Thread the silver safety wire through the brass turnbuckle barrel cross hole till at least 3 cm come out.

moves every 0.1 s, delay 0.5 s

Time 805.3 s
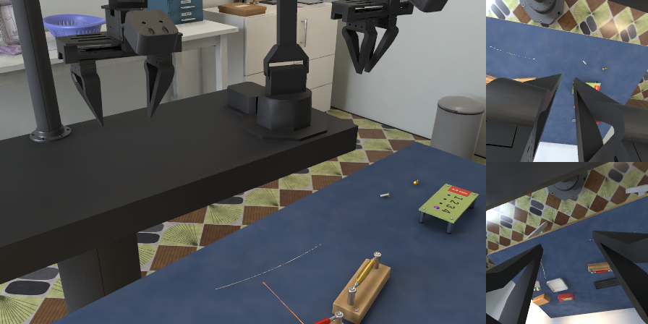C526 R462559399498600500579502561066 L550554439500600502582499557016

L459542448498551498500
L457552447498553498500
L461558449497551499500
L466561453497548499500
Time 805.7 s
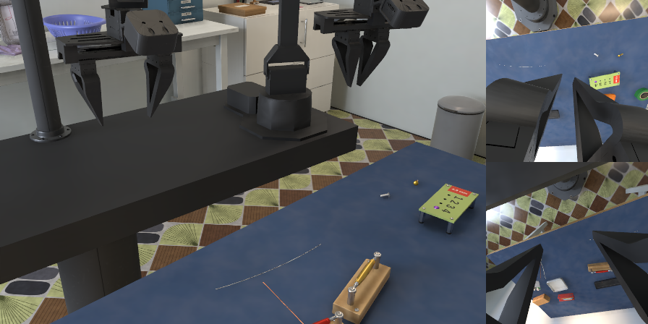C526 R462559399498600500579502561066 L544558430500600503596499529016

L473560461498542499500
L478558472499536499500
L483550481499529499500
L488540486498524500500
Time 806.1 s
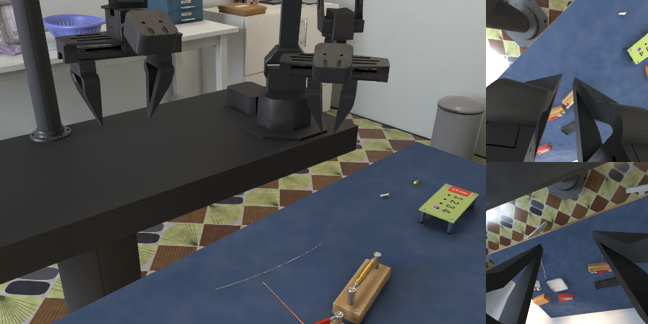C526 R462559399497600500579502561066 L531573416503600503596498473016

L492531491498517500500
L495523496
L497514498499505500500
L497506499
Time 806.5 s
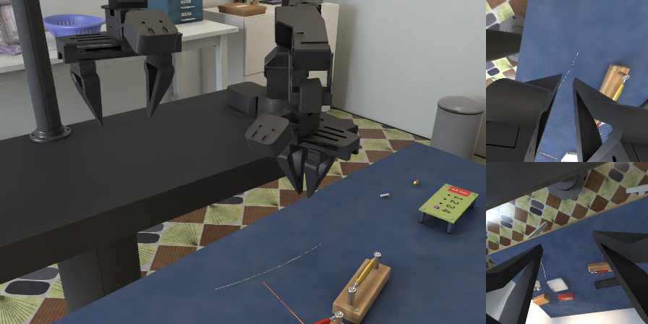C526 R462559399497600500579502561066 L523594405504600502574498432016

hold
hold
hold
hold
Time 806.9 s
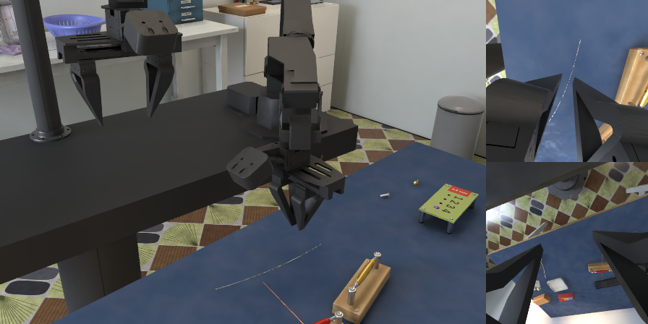C526 R462559399497600500579502561066 L521605403504600500561498421016

hold
L501499493498500501500
L504502487
L505507484498499501500
L506508482498499501500
L505510483499499501500
L503510485
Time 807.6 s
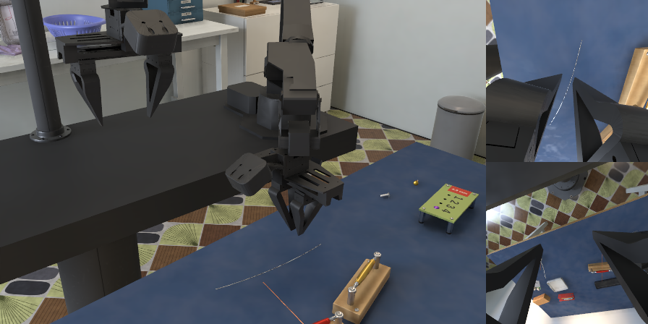C526 R462559399497600500579502561066 L521607403504600501560498420016

L502510491499500501500
L502509496500499500500
L503506497
L503503498
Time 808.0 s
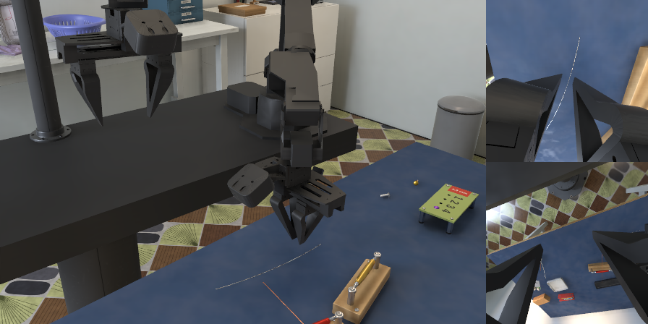C526 R462559399497600500579502561066 L522611401504600502560499420016

hold
L503502498499499500485
hold
hold
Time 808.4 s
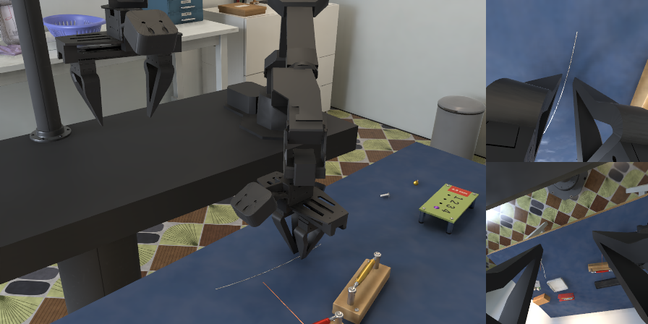C526 R462559399497600500579502561066 L522616400503600504561501420016

hold
R500489500 L501499499
L501485494497500501500
L501469489495500501500
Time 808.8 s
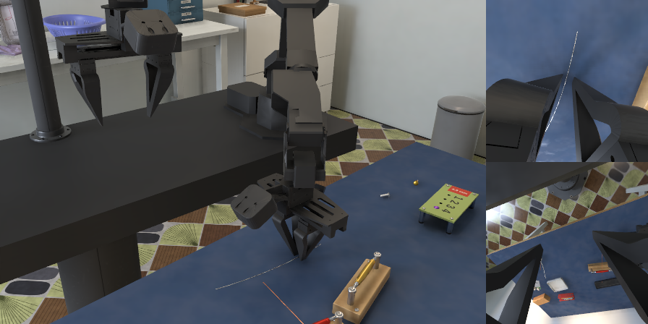C526 R462559399497600500579502561066 L523616399503600503561500421001

L501460489494501501500
L500453488
L500454489
L499460490
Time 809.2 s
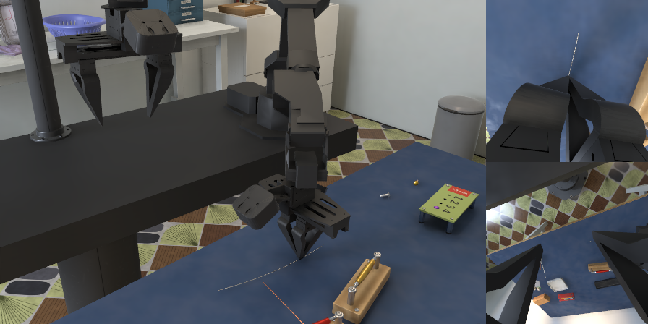C526 R462559399497600500579502561066 L523616399503600503561500421000

L499467491
hold
hold
hold
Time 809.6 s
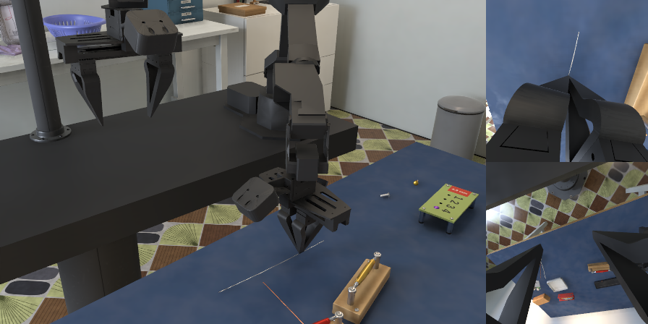C526 R462559399498600500579502561066 L523612399503600503560501420000

hold
hold
hold
hold
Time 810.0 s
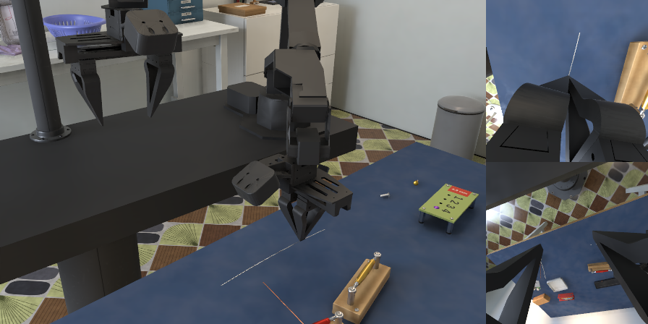C526 R462559399498600500579502561066 L523607399503600502560500420000

hold
hold
hold
L499477489494507500500
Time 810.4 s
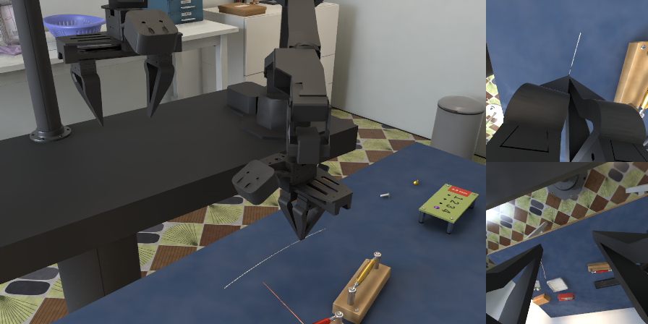C526 R462559399498600500579502561066 L523607399503600502560500420000

L498477488494514500500
L497481488495525500500
L496487489497533499500
L495488488498543499500
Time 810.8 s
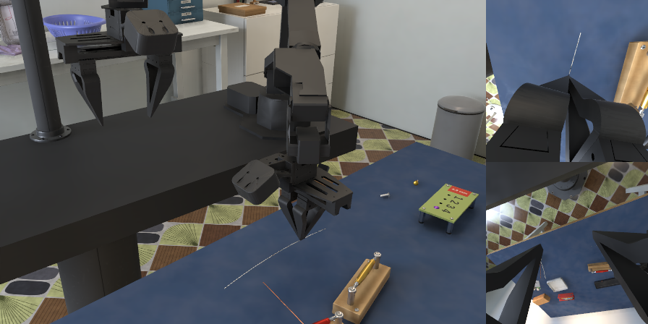C526 R462559399498600500579502561066 L523607399503600502560500420000

L496488486499550499500
L500490484499554499500
L506490483498554499500
L508491483498548498500
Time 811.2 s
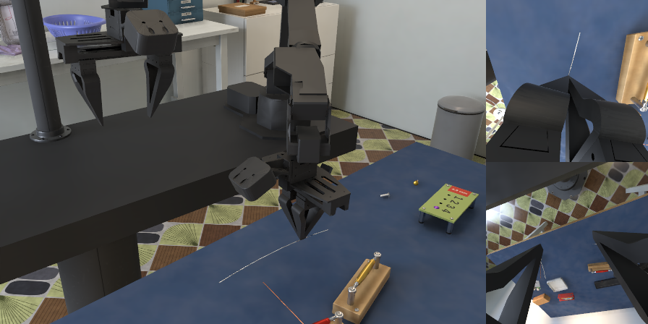C526 R462559399498600500579502561066 L523607398503600502550500413000

L510491485497540498500
L510492487497530499500
L509491488497521499500
L509491488497512500500
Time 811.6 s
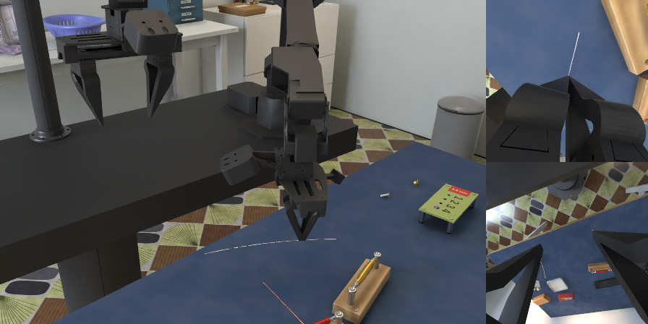C526 R462559399498600500579502561066 L522606396504600501500501400000

L509491488
L509491489
L509491489
hold
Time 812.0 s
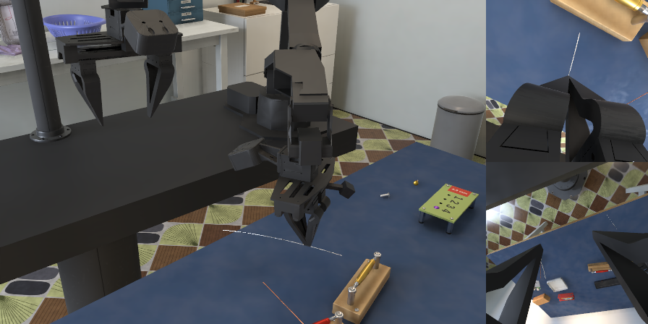C526 R462559399498600500579502561066 L524606394505600500452502412000

hold
hold
hold
hold
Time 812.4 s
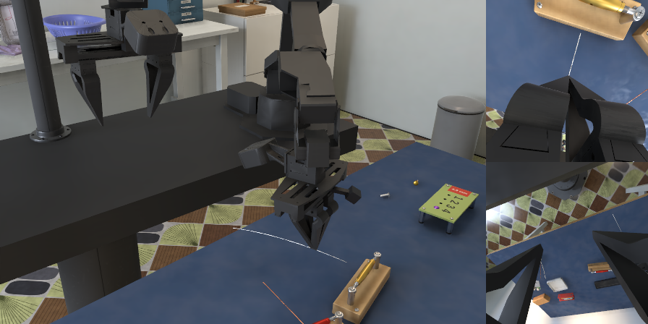C526 R462559399498600500579502561066 L526606392505600499443502418000

hold
L503491492
L504491490
L505492489
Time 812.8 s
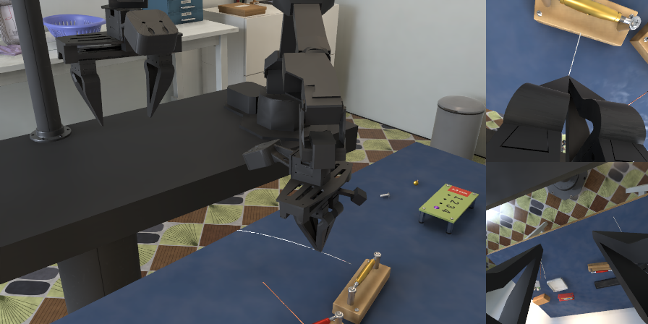C526 R462559399498600500579502561066 L527606391505600499443502418000

L506492488
L506491489
L506490489
L505490491
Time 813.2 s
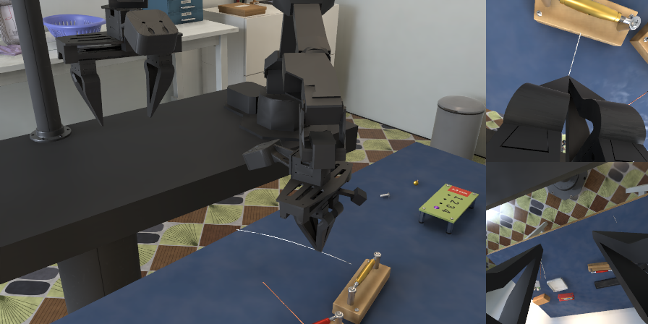C526 R462559399498600500579502561066 L527606391505600499443502418000

hold
hold
hold
hold
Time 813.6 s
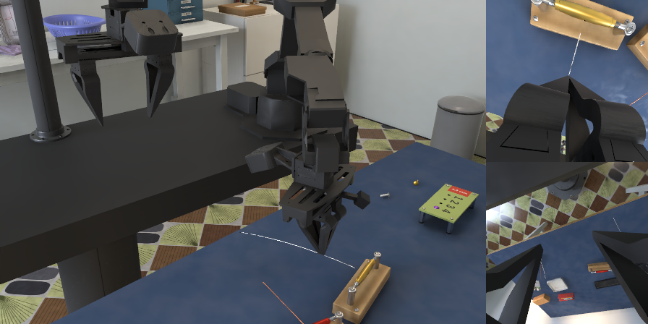C526 R462559399498600500579502561066 L528606390505600499443502418000

L504490493
L505491492
L506490491
L506490491
L506490491
L505490492
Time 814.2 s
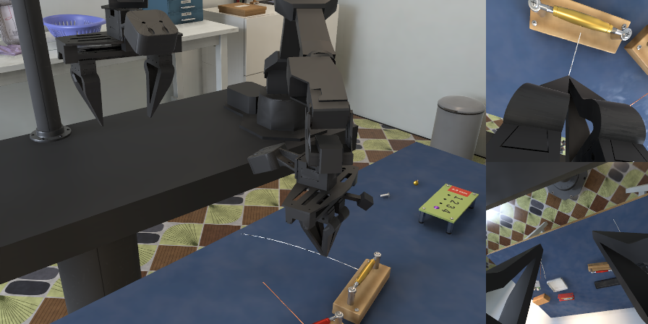C526 R462559399498600500579502561066 L529606389505600499443502418000

L505490492
L505490492
hold
hold
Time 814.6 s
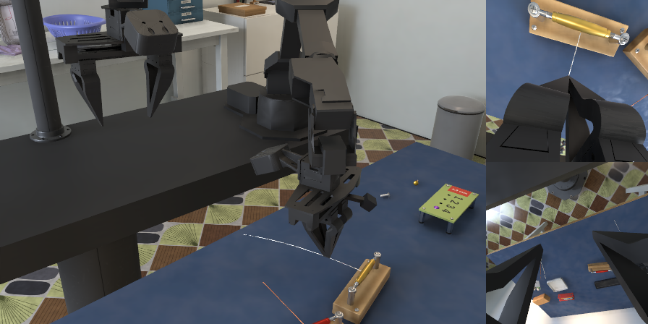C526 R462559399498600500579502561066 L530606388505600499443502418000

hold
hold
hold
L504491493
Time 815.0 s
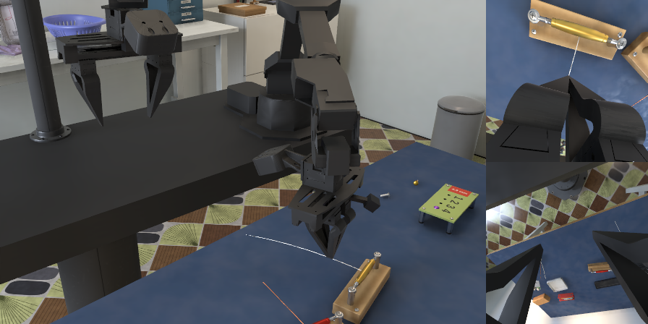C526 R462559399498600500579502561066 L531606388505600499443502418000

L507491491
L510491489
L513491488
L516491486
L518491485
L518490484
L517490485
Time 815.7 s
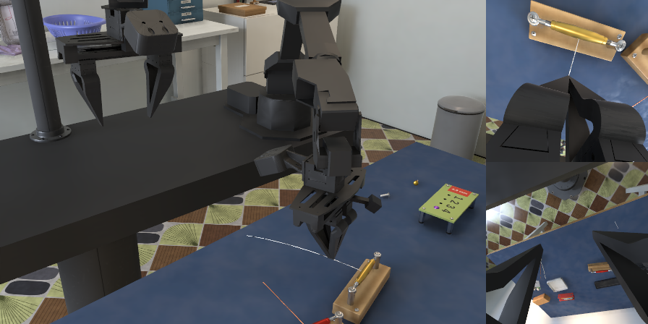C526 R462559399498600500579502561066 L531607387505600499443502418000

L513490487
L509490489
L506490491
hold
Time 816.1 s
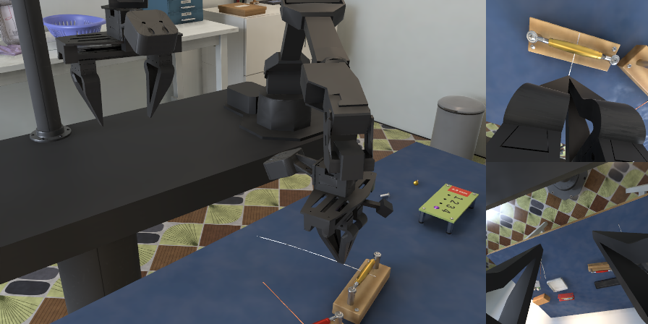C526 R462559399498600500579502561066 L535607385505600499443502418000

hold
hold
hold
hold
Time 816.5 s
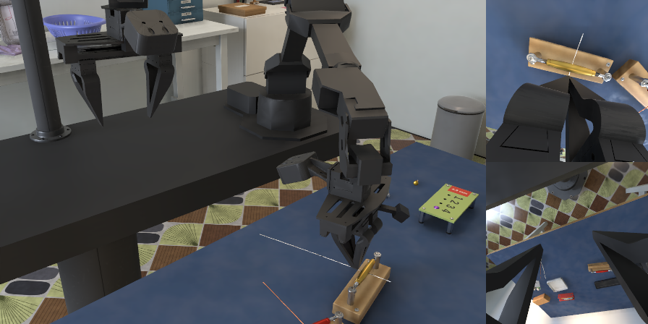C526 R462559399498600500579502561066 L539607382505600499443502418000

hold
hold
hold
hold
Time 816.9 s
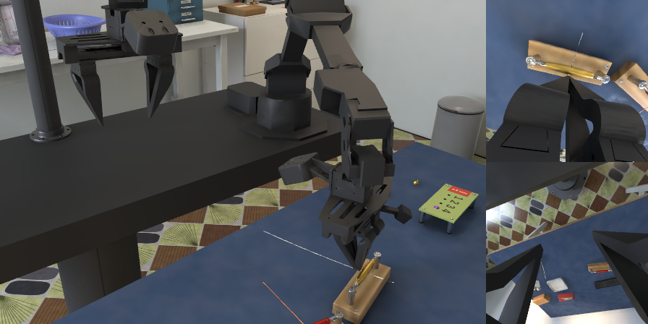C526 R462559399498600500579502561066 L539607382505600499443502418000

hold
L502490494498500500515
hold
hold
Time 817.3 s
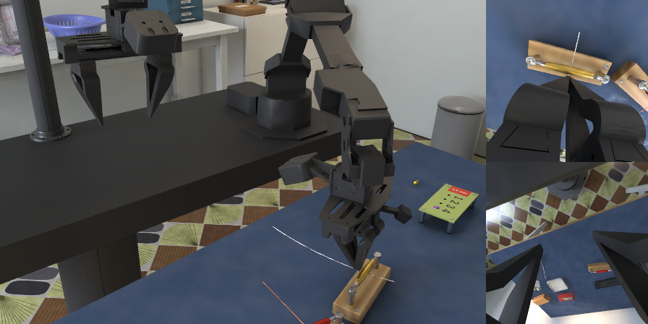C526 R462559399498600500579502561066 L539607382505600499443502418000

hold
L501485495496500500515
L497476496494500498500
L494465497492501495500
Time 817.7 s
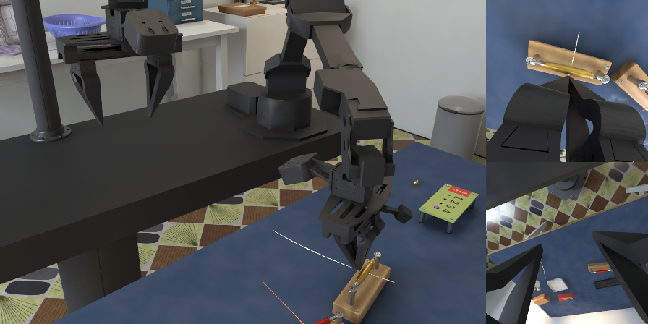C526 R462559399498600500579502561066 L539607382505600499443502418000

L492452499489501491500
L488441499487501489500
L485437501486501487500
L486439503486501487500
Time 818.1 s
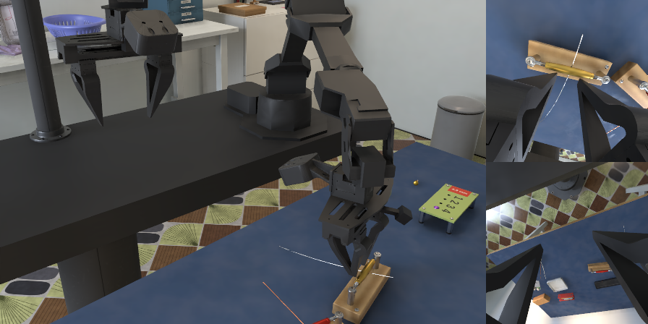C526 R462559399498600500579502561066 L539607382505600500443503418030

L487444504487501488500
L490453503489501491500
L494465502492500494500
hold
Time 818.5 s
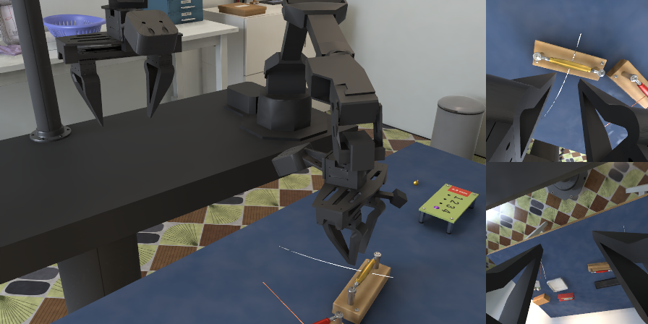C526 R462559399498600500579502561066 L538601383512599495443502418030

hold
hold
L499480498
hold
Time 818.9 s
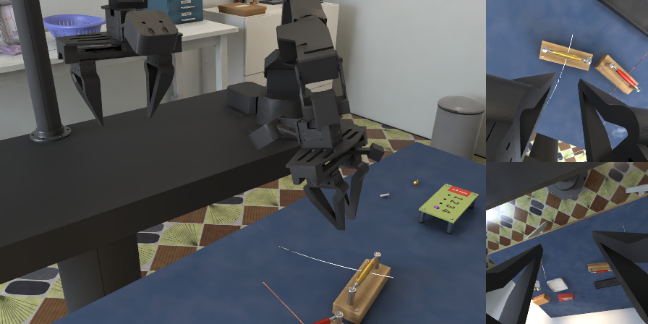C526 R462559399498600500579502561066 L534589384524596485443502418030

hold
hold
hold
hold
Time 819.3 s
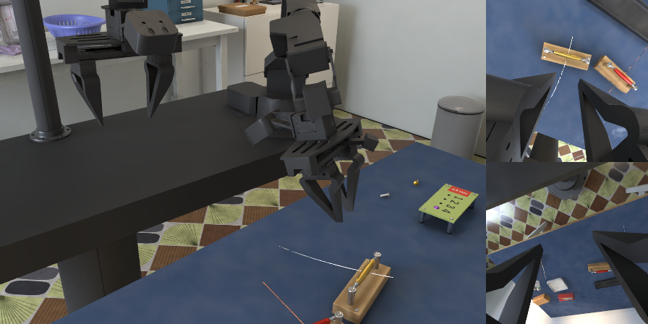C526 R462559399498600500579502561066 L534587385527595484443502418030

hold
hold
hold
hold
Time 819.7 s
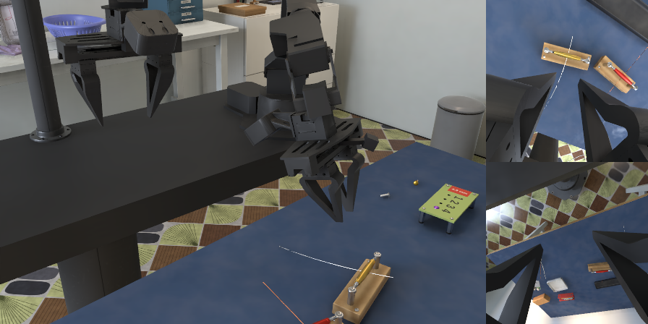C526 R462559399498600500579502561066 L534587385527595484443502418030

hold
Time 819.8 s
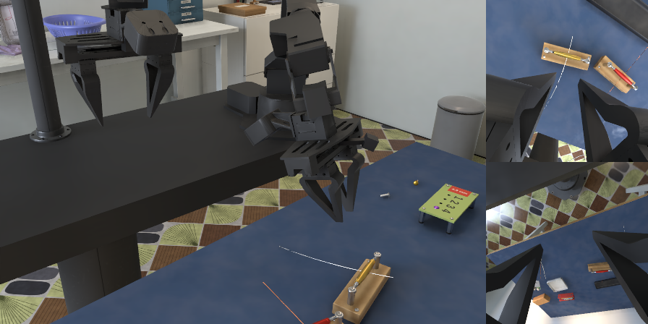C526 R462559399498600500579502561066 L534587385527595484443502418030

hold
hold
hold
hold
hold
hold
hold
hold
hold
R500488500
done
